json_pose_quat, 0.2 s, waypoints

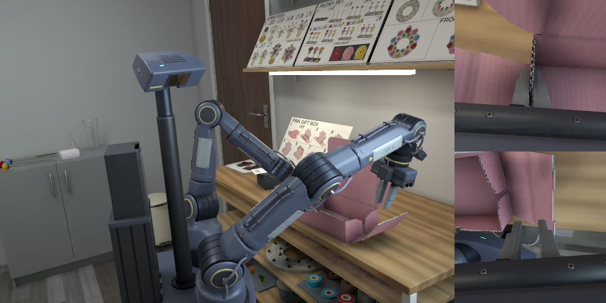R 549 -174 147, -19 17 -97, 28 -93 -22, 21. L 492 153 34, 67 20 -71, 29 -96 0, 3. Base. Camera -62 -1096 579, 18 96 -24, 98 -20 -8
{"right": {"position": [0.549, -0.174, 0.147], "rotation": [0.100, -0.980, -0.152, 0.080], "gripper": 0.021}, "left": {"position": [0.492, 0.153, 0.034], "rotation": [0.056, -0.915, -0.134, -0.375], "gripper": 0.003}, "base": [0.000, 0.000, 0.000]}

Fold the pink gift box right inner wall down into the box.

{"right": {"position": [0.582, -0.241, 0.089], "rotation": [0.280, -0.946, -0.151, 0.054]}, "left": {"position": [0.495, 0.153, 0.027], "rotation": [0.058, -0.915, -0.132, -0.377], "gripper": 0.004}, "base": [0.000, 0.000, 0.001]}
